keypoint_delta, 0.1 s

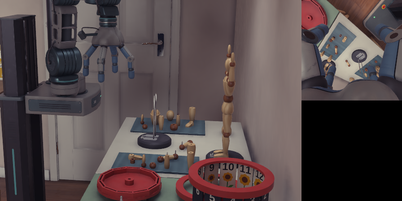R -141 308 1540, 0 100 0, 21 0 98, 141, tips 0 -80 158, 81 0 158, 0 80 158, -81 0 158. Base. Camera 631, 0 25 97, 100 -1 0

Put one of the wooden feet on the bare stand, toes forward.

R514551500486501523513501475t500511500i489500500m500489500r511500500 B500500500
